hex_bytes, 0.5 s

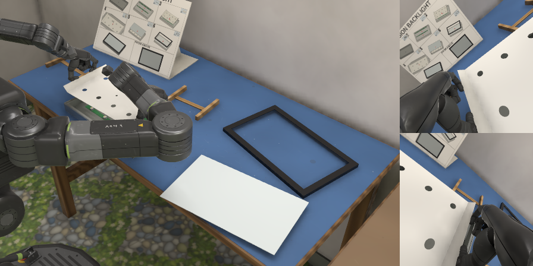R -154 894 1207, 0 100 0, 64 0 76, 30, tips 16 16 107, 16 78 107, 6 43 74, -10 40 66, -21 39 60. L -412 892 1425, 0 100 0, -65 0 -76, 30, tips 16 -15 107, 16 -78 107, 7 -43 74, -10 -41 66, -22 -39 60. Base. Camera 971, 0 63 78, 100 0 0

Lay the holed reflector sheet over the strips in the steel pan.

80E81C80B8087FB800AD880E7F27FE8008008008008008008008008008008008007F87E38117F8805800AF1800800800800800800800800800800800800800800800743779748
